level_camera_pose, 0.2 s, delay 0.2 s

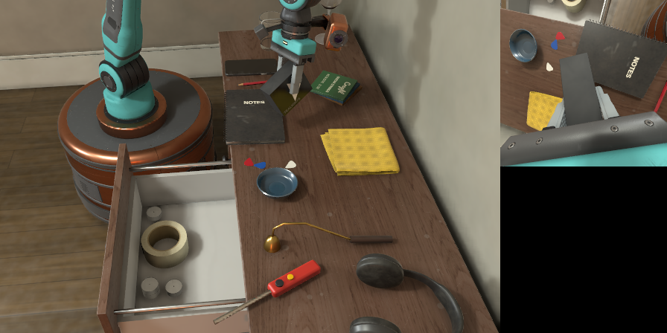R 85 709 1018, -9 97 -21, -54 13 83, 42. Camera 1064, -1 69 72, 100 1 0
R521677504491597479446513583042

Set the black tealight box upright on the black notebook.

R507682513465586463435505575040
